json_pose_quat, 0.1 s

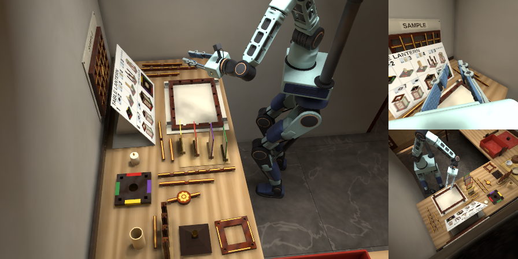R 508 285 317, 87 -43 -24, -36 -89 29, 30. Base. Camera 203 1422 1173, 16 -65 -74, -97 -24 0
{"arm": {"position": [0.508, 0.285, 0.317], "rotation": [0.231, 0.786, -0.061, 0.570], "gripper": 0.030}, "base": [0.000, 0.000, 0.000]}

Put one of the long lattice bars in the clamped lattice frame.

{"arm": {"position": [0.498, 0.345, 0.293], "rotation": [0.173, 0.814, -0.029, 0.554]}}
